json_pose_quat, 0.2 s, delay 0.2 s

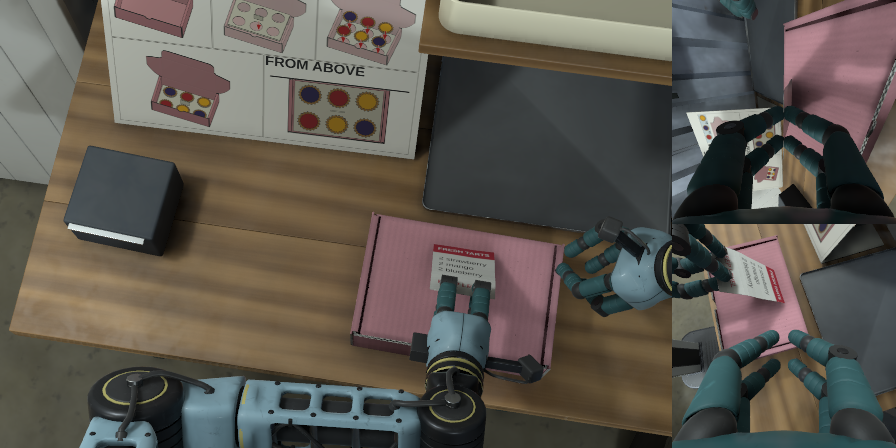R 548 -131 151, 12 56 -82, 98 -22 0, 8, tips 18 -12 132, 19 12 131, -19 12 131, -19 -12 131. L 489 -2 147, 80 4 -59, -59 -3 -80, 0, tips 19 6 130, 19 -6 130, -19 -6 130, -19 6 129. Base. Camera 168 51 1255, 32 9 -94, 23 -97 -2
{"right": {"position": [0.548, -0.131, 0.151], "rotation": [0.188, -0.744, -0.597, -0.234], "gripper": 0.008, "thumb": [0.018, -0.012, 0.132], "index": [0.019, 0.012, 0.131], "middle": [-0.019, 0.012, 0.131], "ring": [-0.019, -0.012, 0.131]}, "left": {"position": [0.489, -0.002, 0.147], "rotation": [0.328, -0.647, 0.615, -0.309], "gripper": 0.000, "thumb": [0.019, 0.006, 0.130], "index": [0.019, -0.006, 0.130], "middle": [-0.019, -0.006, 0.130], "ring": [-0.019, 0.006, 0.129]}, "base": [0.000, 0.000, 0.000]}

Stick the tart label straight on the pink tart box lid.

{"right": {"position": [0.557, -0.044, 0.129], "rotation": [0.187, -0.744, -0.598, -0.233]}, "left": {"position": [0.469, -0.001, 0.104], "rotation": [0.308, -0.657, 0.624, -0.291], "gripper": 0.001, "thumb": [0.019, 0.003, 0.129], "index": [0.019, -0.001, 0.127], "middle": [-0.019, -0.001, 0.128], "ring": [-0.019, 0.000, 0.126]}}
